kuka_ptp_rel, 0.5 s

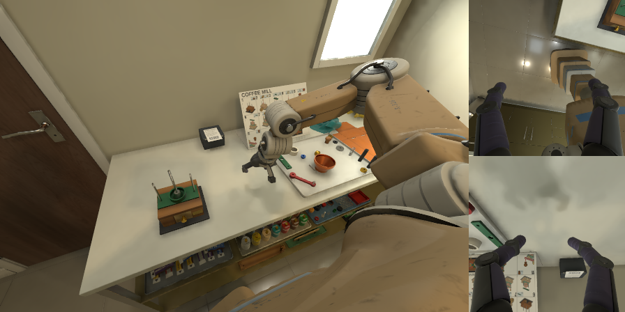R joints 106 56 -123 121 -65 -30 85, 413 -394 107, 42 -17 -89, 39 92 1, 66, tips 0 -42 146, 0 41 147. L joints 170 22 -143 100 -76 65 -129, 317 297 438, 0 0 -100, 0 -100 0, 126, tips 0 75 146, 0 -74 147. Torso joints 517. Base. Head -36 42. Camera 87 -50 594, 60 -43 -67, -58 -81 0

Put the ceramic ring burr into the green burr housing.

R: PTP_REL {A1 -1.15, A2 15.17, A3 1.29, A4 -20.52, A5 9.89, A6 10.80, A7 -32.40}
L: PTP_REL {A1 -0.12, A2 -0.06, A3 -0.08, A4 -0.14, A5 0.03, A6 -0.01, A7 -0.08}
